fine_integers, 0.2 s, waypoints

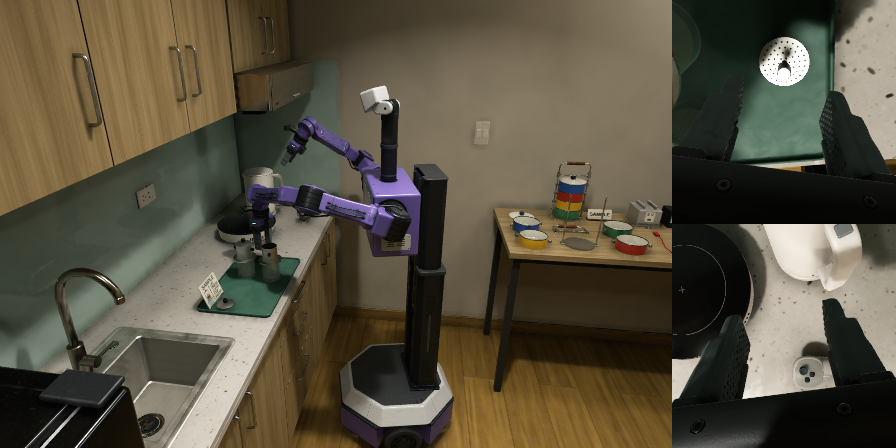R 461 -495 1133, 53 -22 -82, -38 -92 0, 55. L 548 -39 916, 0 0 -100, -51 -86 0, 58. Base. Camera 325 1631 1705, -4 -92 -39, -100 5 -2
46110,-49529,113262,28301,-5631,8983,5546,54794,-3866,91559,-30286,8332,-43,5803,0,0,0

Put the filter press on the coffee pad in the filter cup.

46113,-49530,113263,28312,-5630,8962,5546,54806,-3887,90094,-30285,8332,-40,3003,0,0,3
